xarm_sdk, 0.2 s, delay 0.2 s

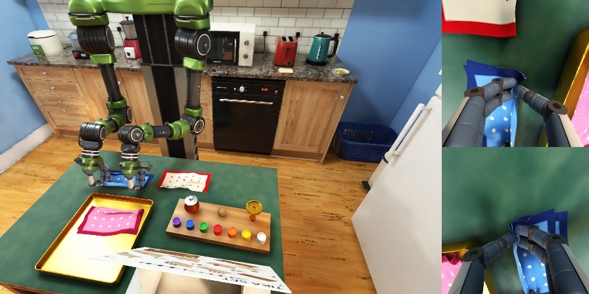R 482 -130 818, -1 0 -100, -100 6 2, 0, tips 0 -5 140, 12 8 143, -12 8 143. L 476 35 818, -2 0 -100, 100 3 -2, 0, tips 0 5 141, 12 -8 144, -12 -8 143. Base. Camera 1032 482 1534, -77 -12 -63, -15 99 0
right.set_servo_cartesian([482.3, -129.8, 817.5, 179.1, 0.1, -93.5])
right.set_gripper_position(0)
right.move_thumb(0.0, -4.9, 140.1)
right.move_index(11.5, 7.8, 143.1)
right.move_middle(-11.5, 8.1, 143.4)
left.set_servo_cartesian([476.2, 35.4, 817.8, -178.6, -0.3, 91.8])
left.set_gripper_position(0)
left.move_thumb(0.0, 5.2, 140.7)
left.move_index(11.5, -7.8, 143.5)
left.move_middle(-11.5, -8.0, 143.5)
base.move(0.0, 0.0, 0.0)

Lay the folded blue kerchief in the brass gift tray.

right.set_servo_cartesian([481.0, -128.9, 817.0, 179.1, 0.1, -93.5])
right.move_thumb(0.0, 11.0, 132.1)
right.move_index(11.5, -6.5, 137.8)
right.move_middle(-11.5, -6.9, 137.2)
left.set_servo_cartesian([475.8, 34.1, 817.3, -178.6, -0.3, 91.8])
left.move_thumb(0.0, -12.4, 131.7)
left.move_index(11.5, 8.0, 137.3)
left.move_middle(-11.5, 7.3, 137.5)
base.move(-0.1, 0.2, 0.0)
